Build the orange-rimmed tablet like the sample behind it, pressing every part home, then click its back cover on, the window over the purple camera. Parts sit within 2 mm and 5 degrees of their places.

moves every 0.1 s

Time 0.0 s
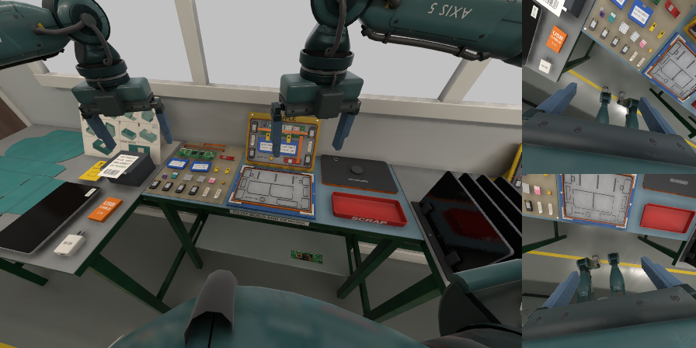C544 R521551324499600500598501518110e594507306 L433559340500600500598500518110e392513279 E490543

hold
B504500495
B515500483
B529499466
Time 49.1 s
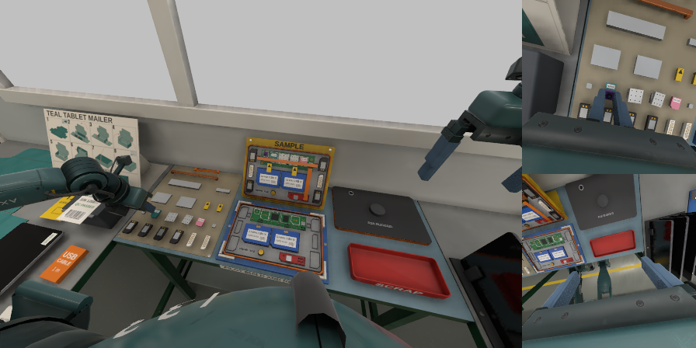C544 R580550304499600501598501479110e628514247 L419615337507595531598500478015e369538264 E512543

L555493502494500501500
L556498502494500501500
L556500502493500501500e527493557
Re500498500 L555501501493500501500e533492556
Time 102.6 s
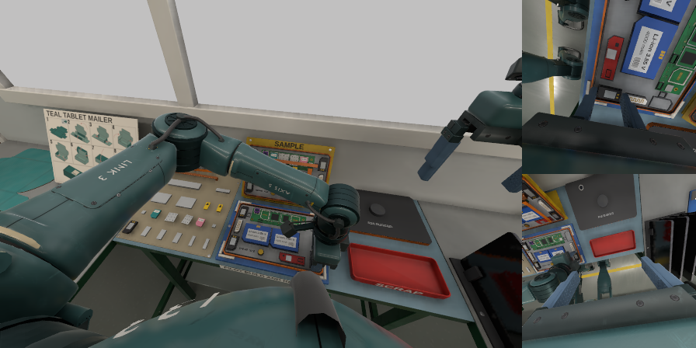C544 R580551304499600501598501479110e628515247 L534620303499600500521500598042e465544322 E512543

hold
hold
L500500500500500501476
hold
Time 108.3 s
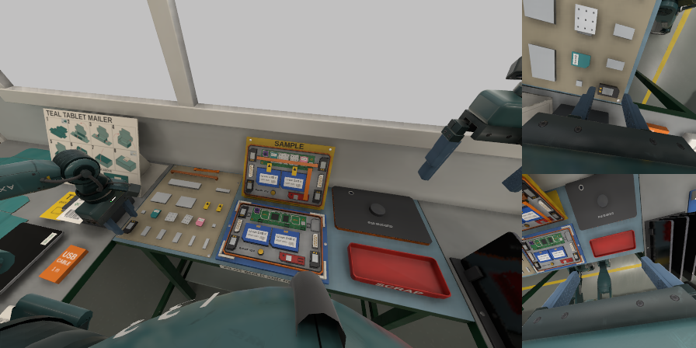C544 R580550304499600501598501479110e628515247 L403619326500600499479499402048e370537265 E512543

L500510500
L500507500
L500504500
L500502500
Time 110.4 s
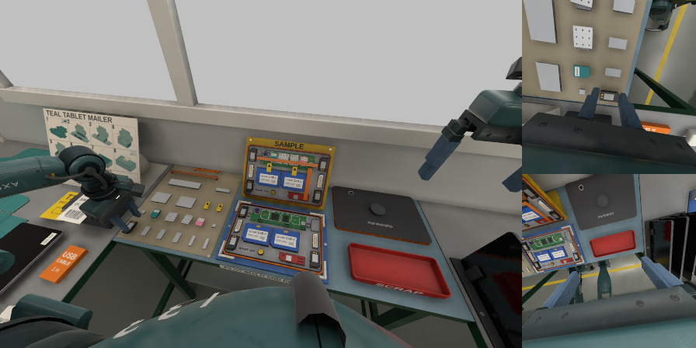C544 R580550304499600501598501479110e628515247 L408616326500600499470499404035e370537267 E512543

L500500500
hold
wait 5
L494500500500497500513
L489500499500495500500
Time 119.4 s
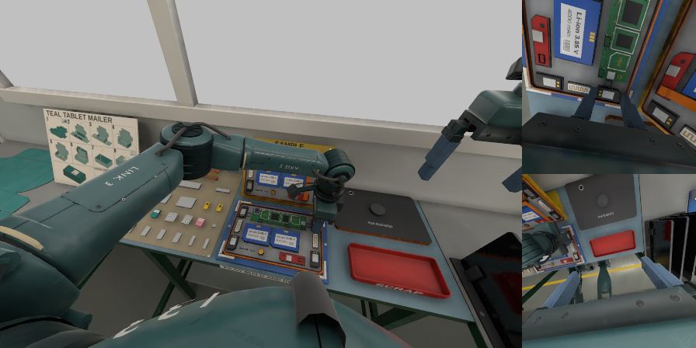C544 R580550304499600501598501479110e628515247 L539620328499600500521501598042e468548320 E512543

hold
hold
L500500500501500500476
hold
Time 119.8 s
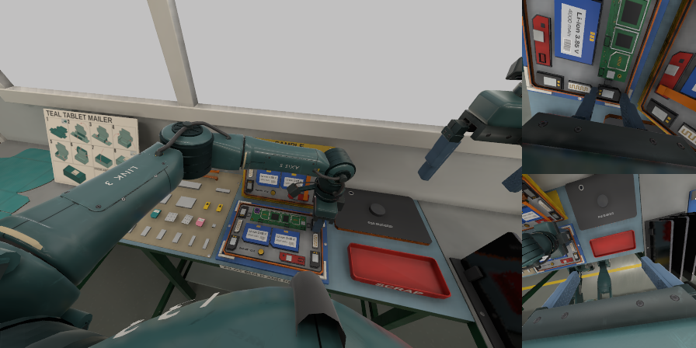C544 R580550304499600501598501479110e628515247 L539619328499600500521501598041e468548320 E512543

hold
hold
hold
hold
L500501500
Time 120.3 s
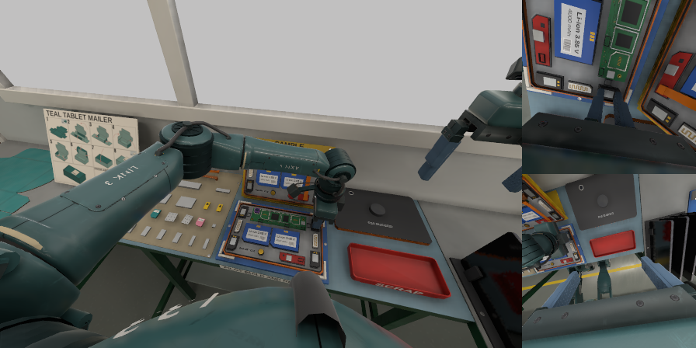C544 R580550304499600501598501479110e628515247 L539619328499600500521500598018e468547320 E512543

L500503500
L500504500
L500504500
L500503500
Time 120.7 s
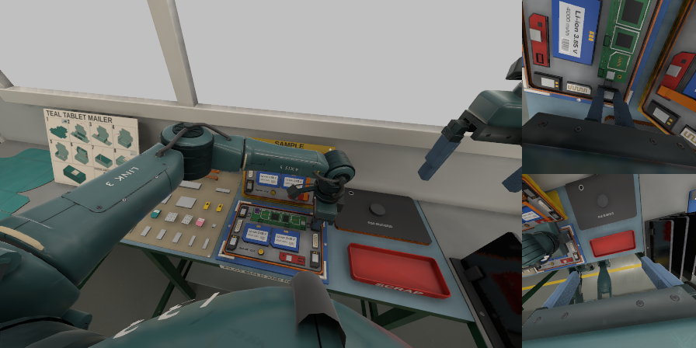C544 R580550304499600501598501479110e628515247 L539621328499600500521500598018e468548320 E512543

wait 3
L500500500
L500498500
L499493500
L496488500
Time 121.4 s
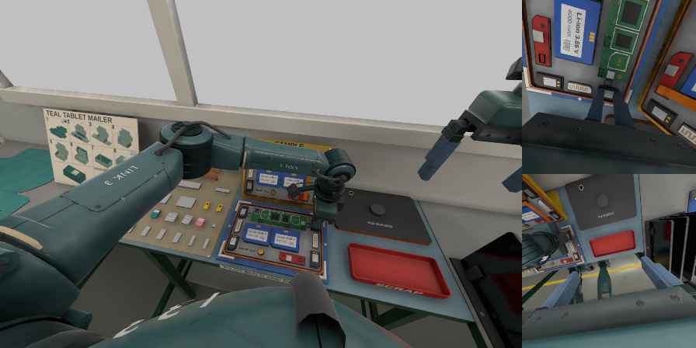C544 R580550304499600501598501479110e628515247 L539619328499600500521500598018e468547320 E512543

L485486501
L470487503500500500520
L455491505
L446495505
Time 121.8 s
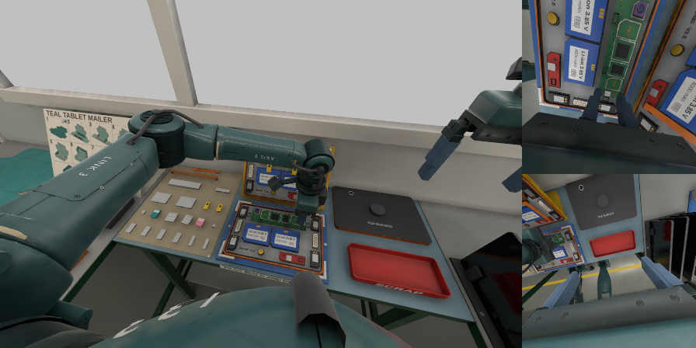C544 R580550304499600501598501479110e628515247 L528614329499600501521500598028e456544324 E512543

L441498505e442491503
L441499505e444490499
L441500505
L441500505499500500500
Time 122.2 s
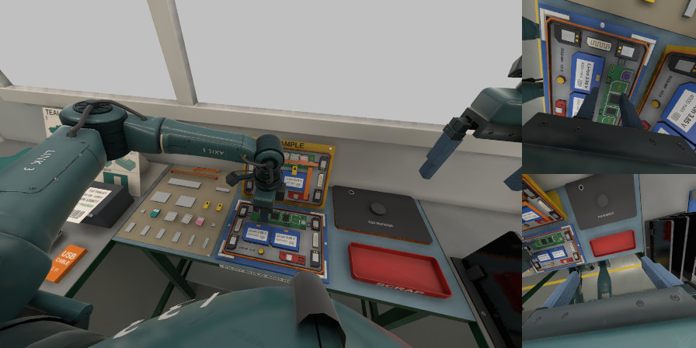C544 R580550304499600501598501479110e627514247 L503613331499600501521500598038e432540324 E512543

L441500505
L441501505
L441500505
L441500505
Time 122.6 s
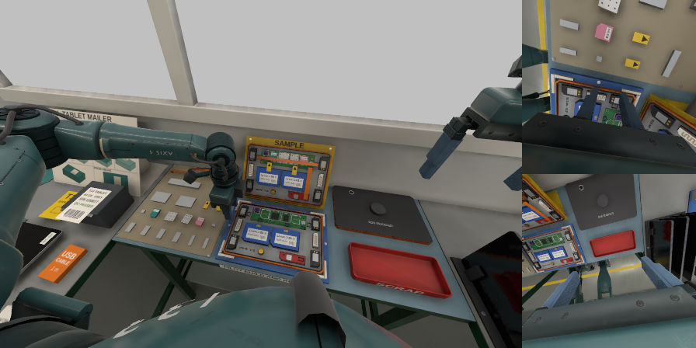C544 R580549304499600501598501479110e627514247 L478613333500600500521500598038e408539316 E512543

L441500505e456494471
L441501505
L442500505
L441501505
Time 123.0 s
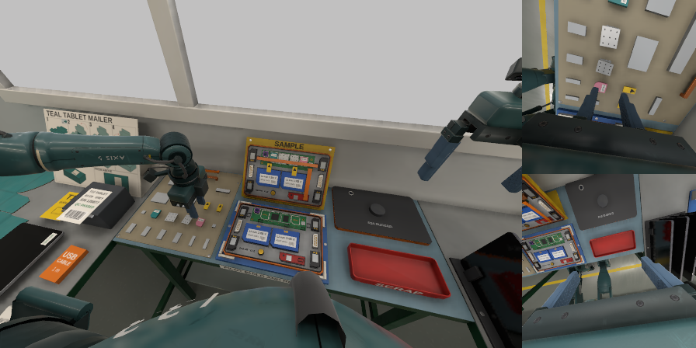C544 R580551304499600501598501479110e628515247 L453614335500600500521500598038e390538302 E512543

L441500505
L442501505
L446503505
L452504504
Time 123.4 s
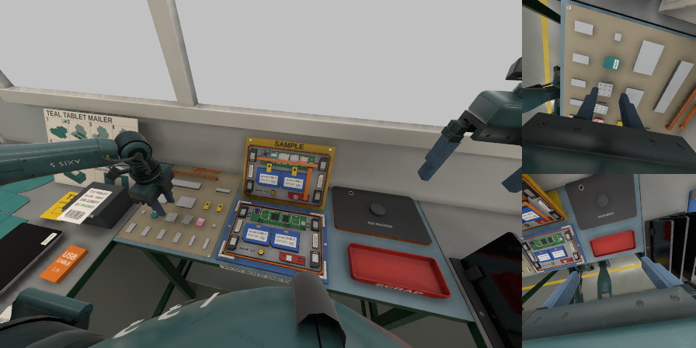C544 R580550304499600501598501479110e628515247 L427615337500600500521500598038e379538287 E512543

L463506503
L474508503
L486510502
L494509501
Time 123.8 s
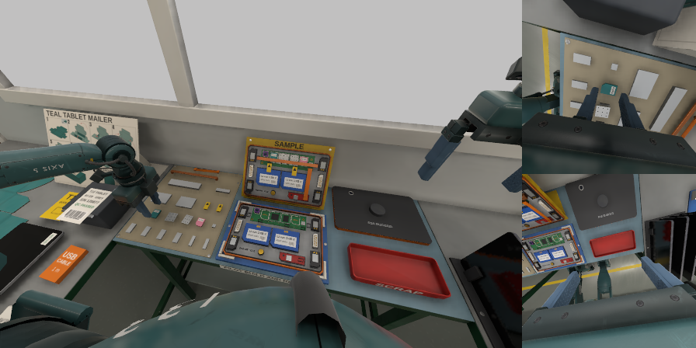C544 R580550304499600501598501479110e628515247 L417618338500600499521501598038e376538282 E512543

L499505500
hold
hold
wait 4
L500505500
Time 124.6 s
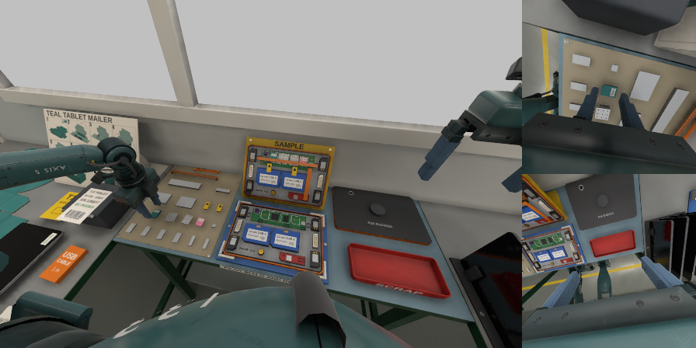C544 R580550304499600501598501479110e628515247 L417619338499600500521500598038e376538282 E512543

L500509500
L500510500
L500507500
L500504500
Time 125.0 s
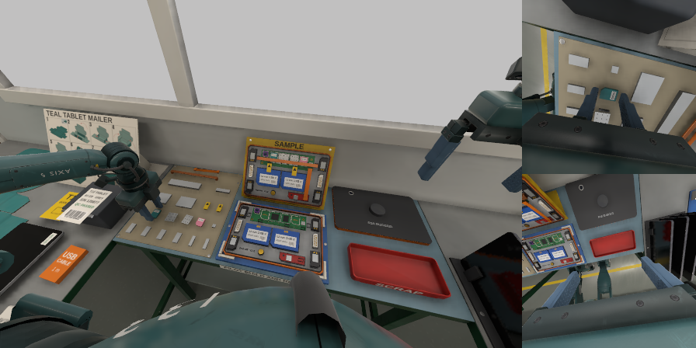C544 R580550304499600501598501479110e628515247 L417622338499600500521501598038e376539283 E512543

L500503500
hold
hold
L500500499500500500488
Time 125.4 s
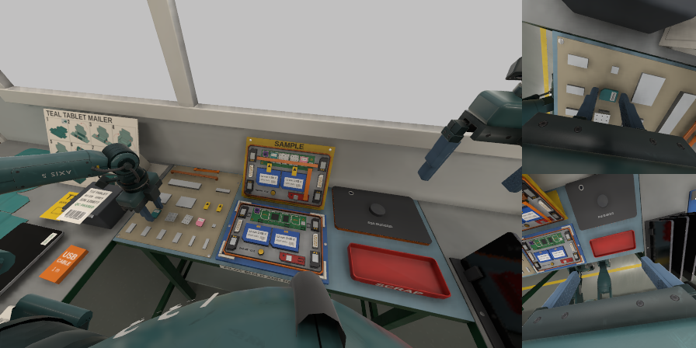C544 R580550304499600501598501479110e628515247 L417623338499600500521501598038e376539283 E512543

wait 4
L500500500500500500496
hold
hold
L500495500
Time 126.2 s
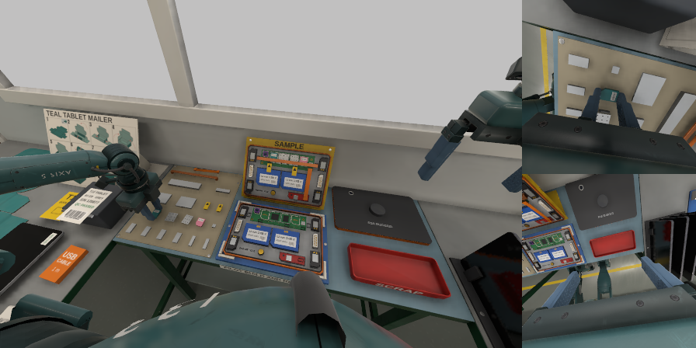C544 R580550304499600501598501479110e628515247 L417623338499600500521501598029e376539283 E512543

L502490500
L511485500
L524482500e505495510
L542484500e511495521
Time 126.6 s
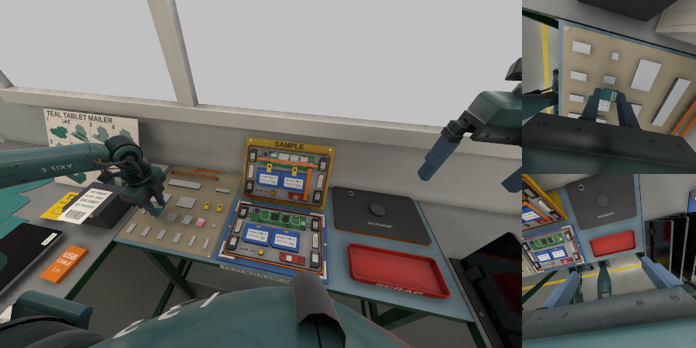C544 R580551304499600501598501479110e628515247 L424617338499600500521500598029e377538284 E512543

L555490499e519496532
L561496498
L562498498
L561500498
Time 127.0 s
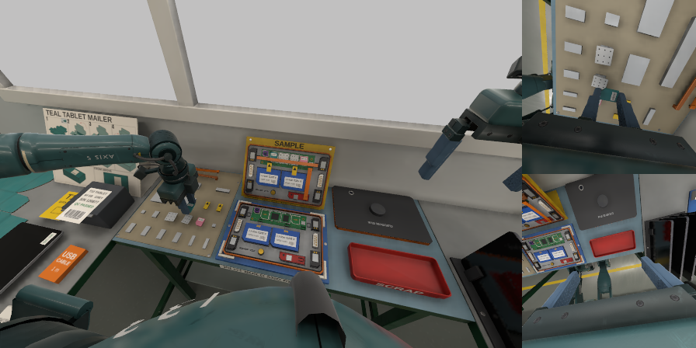C544 R580550304499600501598501479110e628514247 L446614338499600500521501598029e387537299 E512543

L561500498
L561500499
L561500499
L562500499e548501529
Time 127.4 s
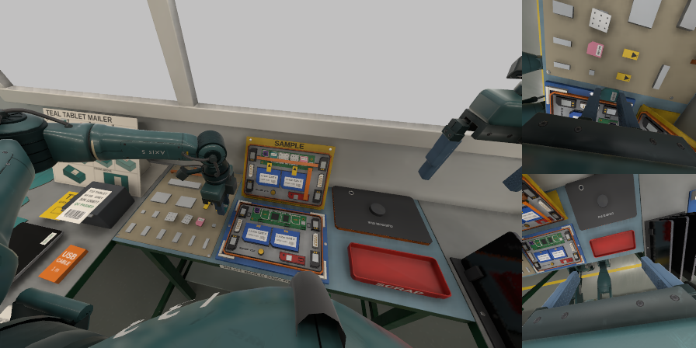C544 R580550304499600501598501479110e628514247 L472614337499600500521501598029e405539313 E512543

L561501498
L556501499
L548502499
L537504499
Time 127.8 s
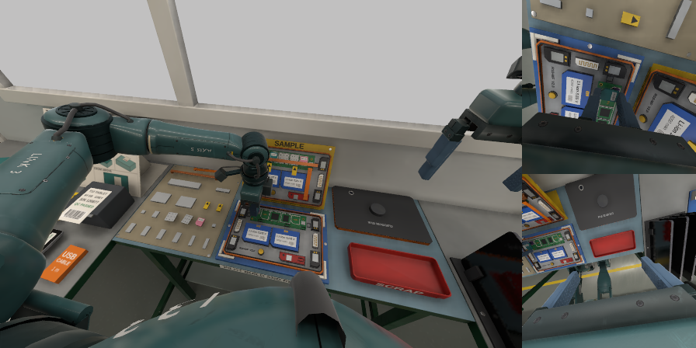C544 R580550304499600501598501479110e627514247 L497615337499600500521501598029e425540322 E512543

L526505499
L514506500
L506506500
L501504500
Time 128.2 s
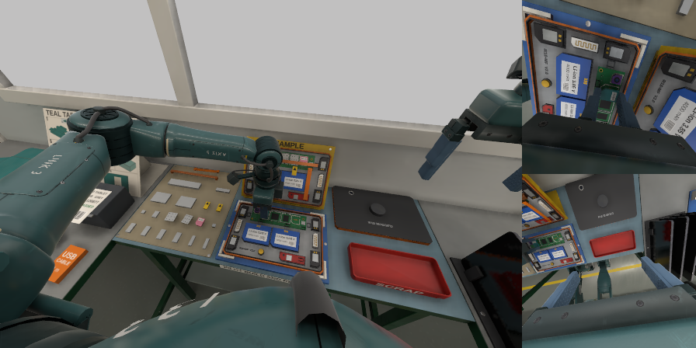C544 R580550304499600501598501479110e628514247 L503617336499600500521500598029e432542323 E512543

hold
hold
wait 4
L500503500
L500506500
